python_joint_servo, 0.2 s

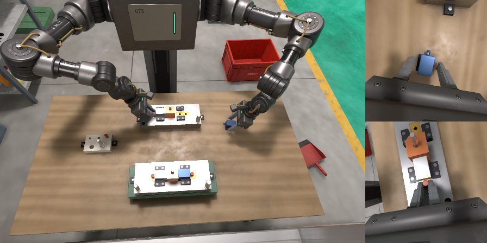R joints 98 27 -109 121 -44 -3 -87, 435 -38 59, 1 49 -87, 100 -1 1, 12. L joints 105 52 -123 102 -54 22 -140, 493 325 30, -7 -35 -93, -98 20 0, 54. Torso joints 698. Camera 926 38 836, -49 7 -87, 7 100 3
right.servo_j([1.716, 0.463, -1.897, 2.115, -0.765, -0.056, -1.526])
right.gripper.move(0.012)
left.servo_j([1.839, 0.905, -2.150, 1.778, -0.947, 0.379, -2.446])
left.gripper.move(0.054)
torso.move(0.698)

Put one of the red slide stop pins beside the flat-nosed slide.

right.servo_j([1.716, 0.466, -1.897, 2.114, -0.765, -0.053, -1.530])
right.gripper.move(0.024)
left.gripper.move(0.014)
